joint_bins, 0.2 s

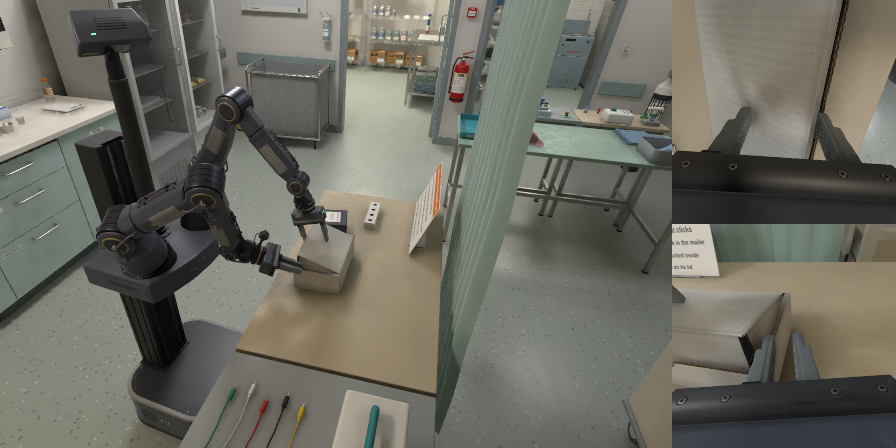R joints -19 62 7 123 14 -69 153, 503 31 927, 87 31 -37, 33 -94 0, 18. L joints -37 43 -45 109 16 23 85, 499 194 937, 27 3 -96, -96 -10 -27, 70. Torso joints 563. Base. Camera 946 -900 1771, -27 79 -55, 94 34 3

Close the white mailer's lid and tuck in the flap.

131 111 130 146 129 127 128 42 139 138 131 105 127 169 128 158 128 128 128 128
